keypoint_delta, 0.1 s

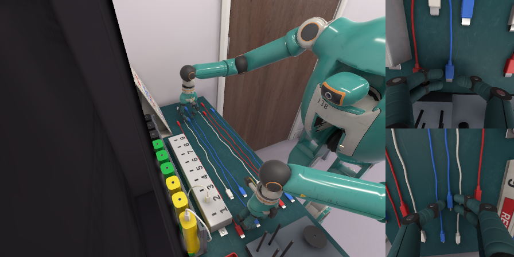R -46 606 812, -4 100 -2, -92 -4 -38, 16, tips 0 -17 145, 12 16 146, -12 16 147. L 173 619 278, -1 100 1, 93 1 37, 22, tips 0 20 129, 12 -19 131, -12 -19 131. Base. Camera 633, -3 65 76, 100 4 0

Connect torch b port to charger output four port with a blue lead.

R500509500500499500500499500t500500500i500500500m500500500 L500510499501500500501500500t500500500i500500500m500500500 B500500500
